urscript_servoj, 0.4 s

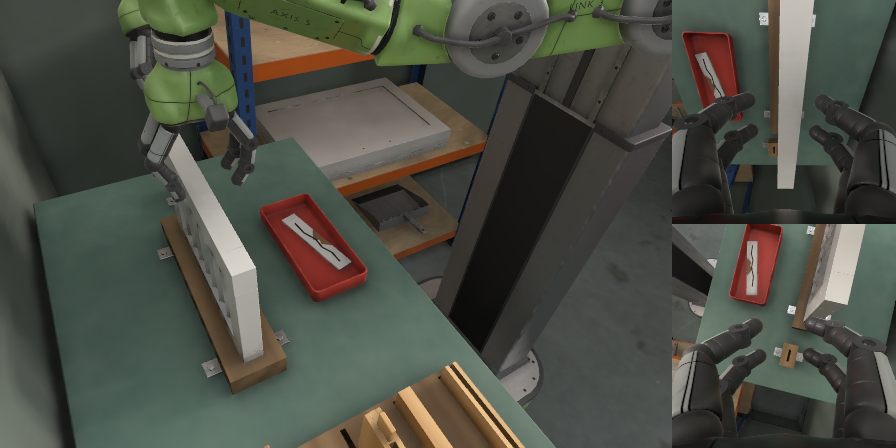R joints 20 14 71 7 79 -139 24, 539 -254 237, -13 49 -86, 97 24 0, 40, tips 18 -28 147, 18 28 146, -18 28 147, -18 -28 147. L joints -26 27 40 39 129 134 -25, 582 -38 239, 1 1 -100, 100 0 1, 57, tips 18 37 147, 18 -36 147, -18 -36 147, -18 36 147. Torso joints 837. Base. Camera 694 436 613, -40 -60 -69, -86 50 6
servoj([0.3503, 0.2460, 1.2378, 0.1256, 1.3813, -2.4252, 0.4156]) # right
rq_move(175) # right
set_thumb([0.018, -0.028, 0.147]) # right
set_index([0.018, 0.028, 0.146]) # right
set_middle([-0.018, 0.028, 0.147]) # right
set_ring([-0.018, -0.028, 0.147]) # right
servoj([-0.4454, 0.4681, 0.7061, 0.6829, 2.2599, 2.3397, -0.4298]) # left
rq_move(140) # left
set_thumb([0.018, 0.037, 0.147]) # left
set_index([0.018, -0.036, 0.147]) # left
set_middle([-0.018, -0.036, 0.147]) # left
set_ring([-0.018, 0.036, 0.147]) # left
set_torso([0.837])
set_base([0.000, 0.000, 0.0000])

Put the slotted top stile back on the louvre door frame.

servoj([0.3499, 0.2539, 1.2300, 0.1243, 1.3802, -2.4239, 0.4149]) # right
rq_move(174) # right
set_thumb([0.018, -0.027, 0.147]) # right
set_index([0.018, 0.027, 0.146]) # right
set_middle([-0.018, 0.027, 0.147]) # right
servoj([-0.4462, 0.1578, 1.0839, 0.7399, 2.0555, 2.6088, -0.6345]) # left
rq_move(114) # left
set_thumb([0.018, 0.043, 0.146]) # left
set_index([0.018, -0.043, 0.147]) # left
set_middle([-0.018, -0.043, 0.147]) # left
set_ring([-0.018, 0.043, 0.147]) # left
